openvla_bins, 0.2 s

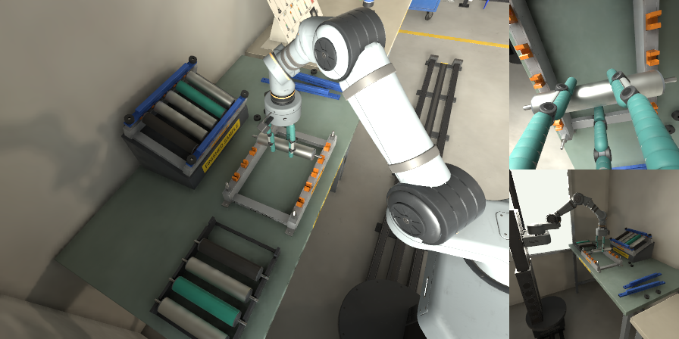R 96 -74 898, 10 60 80, -99 9 6, 56. Base. Camera 799, -10 -59 -80

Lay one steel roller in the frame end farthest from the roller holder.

145 102 147 128 128 128 93 128 128 128
